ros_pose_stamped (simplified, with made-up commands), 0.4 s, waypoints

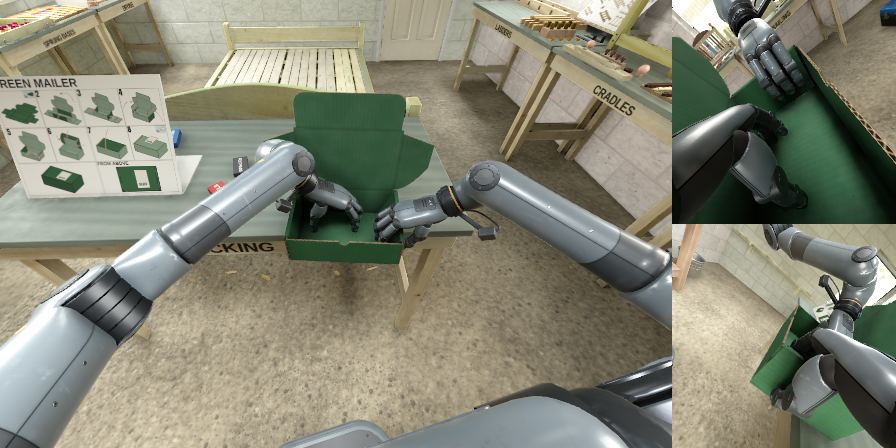R 462 -248 809, 7 23 -97, 26 93 24, 29, tips 17 29 122, 26 74 124, 6 74 124, -16 82 121. L 559 -133 798, 1 -2 -100, 14 99 -1, 79, tips 16 2 123, 28 -94 125, 6 -93 124, -17 -95 121. Base. Head -15 48. Camera 125 -21 1304, 65 -17 -74, -26 -97 0
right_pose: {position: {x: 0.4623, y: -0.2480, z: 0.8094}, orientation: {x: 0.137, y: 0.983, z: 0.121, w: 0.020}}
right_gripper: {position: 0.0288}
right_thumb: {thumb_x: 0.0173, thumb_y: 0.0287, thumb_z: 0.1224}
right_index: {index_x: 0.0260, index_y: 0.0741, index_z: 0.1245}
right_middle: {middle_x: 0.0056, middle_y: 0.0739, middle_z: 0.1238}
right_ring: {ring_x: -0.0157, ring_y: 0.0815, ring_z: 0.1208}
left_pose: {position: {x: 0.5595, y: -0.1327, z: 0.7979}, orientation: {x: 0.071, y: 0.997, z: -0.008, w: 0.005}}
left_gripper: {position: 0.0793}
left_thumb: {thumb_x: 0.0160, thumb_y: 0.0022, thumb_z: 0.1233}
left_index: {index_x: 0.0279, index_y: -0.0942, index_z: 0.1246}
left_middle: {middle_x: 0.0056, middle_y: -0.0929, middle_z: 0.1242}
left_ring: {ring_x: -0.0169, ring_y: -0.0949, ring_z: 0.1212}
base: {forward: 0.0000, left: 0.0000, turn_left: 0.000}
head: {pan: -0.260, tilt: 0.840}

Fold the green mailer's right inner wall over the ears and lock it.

right_pose: {position: {x: 0.4637, y: -0.2502, z: 0.8110}, orientation: {x: 0.141, y: 0.988, z: 0.068, w: 0.009}}
right_gripper: {position: 0.0086}
right_thumb: {thumb_x: 0.0186, thumb_y: 0.0476, thumb_z: 0.1170}
right_index: {index_x: 0.0248, index_y: 0.0638, index_z: 0.1228}
right_middle: {middle_x: 0.0056, middle_y: 0.0668, middle_z: 0.1227}
right_ring: {ring_x: -0.0155, ring_y: 0.0769, ring_z: 0.1208}
left_pose: {position: {x: 0.5569, y: -0.1280, z: 0.7809}, orientation: {x: 0.075, y: 0.997, z: -0.002, w: -0.002}}
left_gripper: {position: 0.0787}
left_thumb: {thumb_x: 0.0171, thumb_y: 0.0005, thumb_z: 0.1236}
left_index: {index_x: 0.0278, index_y: -0.0936, index_z: 0.1252}
left_middle: {middle_x: 0.0056, middle_y: -0.0947, middle_z: 0.1248}
left_ring: {ring_x: -0.0171, ring_y: -0.0945, ring_z: 0.1210}
